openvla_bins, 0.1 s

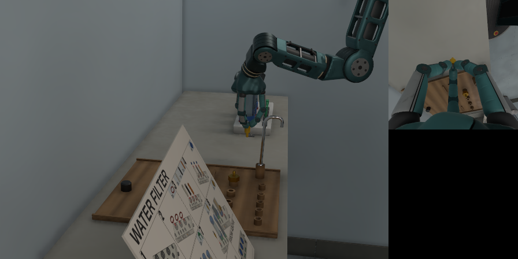R 160 -21 1478, 1 95 32, 49 27 -83, 7, tips 0 -12 152, 10 6 152, -10 6 152. Base. Camera 554, 1 -95 -31

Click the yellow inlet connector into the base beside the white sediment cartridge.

136 123 147 128 142 133 0 128 128 128 128 128 128 128 128 128 128 128 128
